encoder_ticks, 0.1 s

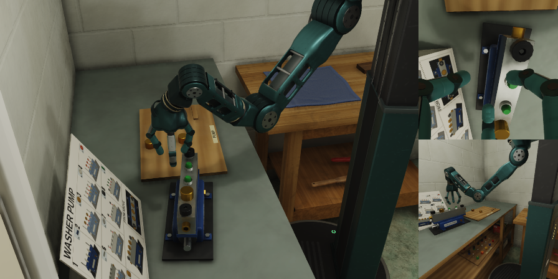R joints -37 41 94 -34 -108 -142, 511 256 184, 0 0 -100, -94 34 0, 55, tips 0 -36 152, 31 18 152, -31 18 153. Torso joints 652. Base. Camera 333 1253 934, 6 -82 -57, -100 -7 -2
1623,2517,3120,1657,823,434,55,0,-36,152,31,18,152,-31,18,153,652,0,0,2048

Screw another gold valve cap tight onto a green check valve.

1699,2494,3147,1689,842,396,57,0,-36,152,32,18,152,-31,18,152,652,0,0,2048
